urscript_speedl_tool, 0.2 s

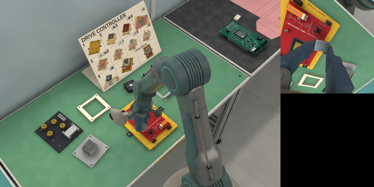R 1 1195 709, -8 99 -11, -52 -14 -84, 37. Base. Camera 1273, 0 80 60, 100 -1 0

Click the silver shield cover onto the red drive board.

speedl(in_tool([0.100, -0.093, 0.053, -0.02, -0.12, 0.92]), a=5)
rq_move(177)
set_base([0.000, 0.000, 0.00])
